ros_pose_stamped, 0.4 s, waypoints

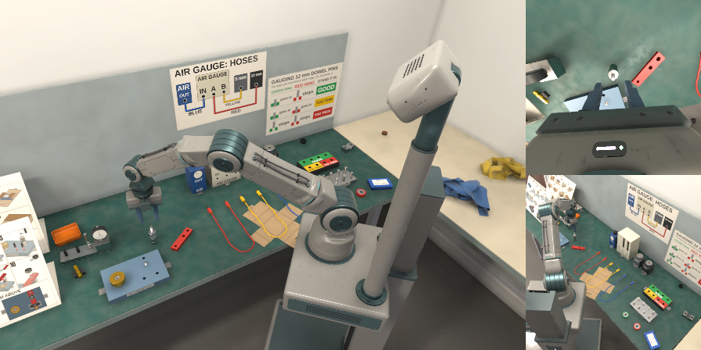R 691 35 931, 0 0 -100, -86 -51 0, 42. Base. Camera 102 859 1908, 17 -76 -63, -97 -24 3
pose: {position: {x: 0.6912, y: 0.0352, z: 0.9306}, orientation: {x: -0.869, y: 0.496, z: -0.002, w: 0.000}}
gripper: {position: 0.0415}
base: {forward: 0.0000, left: 0.0000, turn_left: 0.000}

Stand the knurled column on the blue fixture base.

pose: {position: {x: 0.6915, y: 0.0351, z: 0.8506}, orientation: {x: -0.869, y: 0.496, z: 0.001, w: -0.005}}
